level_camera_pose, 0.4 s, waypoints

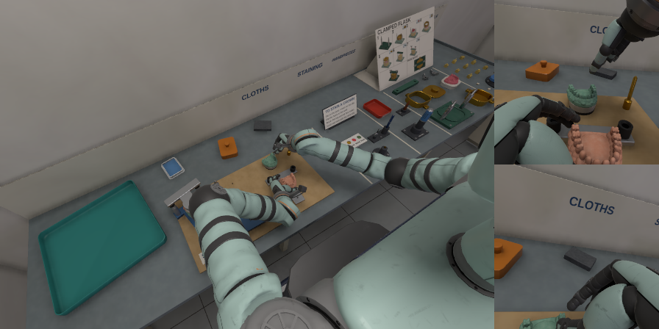R 56 721 597, -47 88 1, 1 0 100, 5, tips 13 27 104, 13 52 105, 6 37 62. L 92 772 468, 53 65 55, 74 -3 -67, 76, tips 15 4 104, 21 -84 105, 8 -86 105. Base. Camera 827, -6 80 59, 100 8 0
R514680399453588501501500600005t500500500i500500500m500500500 L523693367553565555574497433076t500500500i500500500m500500500 B500500500

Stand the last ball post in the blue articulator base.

L511685363544567560583496444043t498480500i499516500m497519500
